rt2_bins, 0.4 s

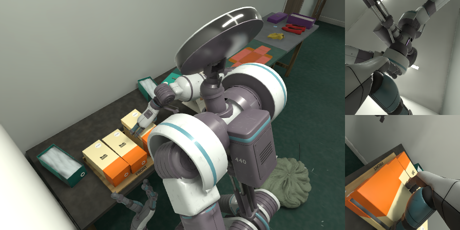R 530 -24 157, 43 -11 -90, 0 99 -12, 105, tips 26 -1 155, 30 124 153, 5 124 155. L 215 306 305, 56 15 82, 60 61 -52, 119, tips 21 14 152, 30 -130 154, 6 -130 154. Base. Camera -184 508 1100, 49 -52 -70, -73 -69 0

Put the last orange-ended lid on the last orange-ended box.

0 129 129 118 128 129 128 63 128 128 128 128 128 128 128 128 128 128 128 128 128 128 128 0 128 128 128 128 128 128 128 128 128 128 128 128
